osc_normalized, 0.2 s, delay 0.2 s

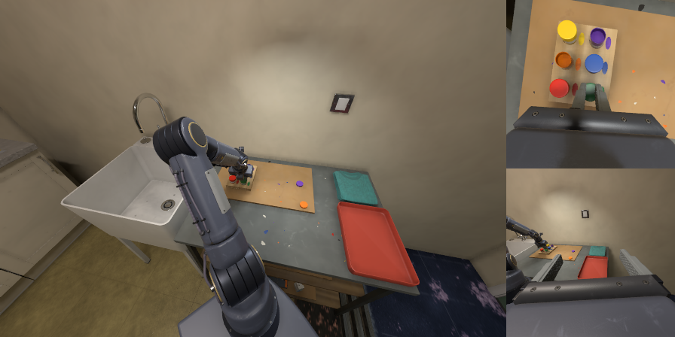R 333 -289 1225, 57 81 -10, 82 -57 5, 110. L 324 610 873, 29 31 -90, 73 -68 0, 16. Base. Head 56 43. Camera 15 66 1507, 41 61 -68, 83 -56 0

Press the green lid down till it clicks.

[-0.001, 0.003, 0.001, 0.000, 0.000, 0.000, -1.00, 0.000, 0.001, -0.008, 0.000, 0.000, 0.000, 0.70, 0.000, 0.000, 0.000, 0.000, 0.000]
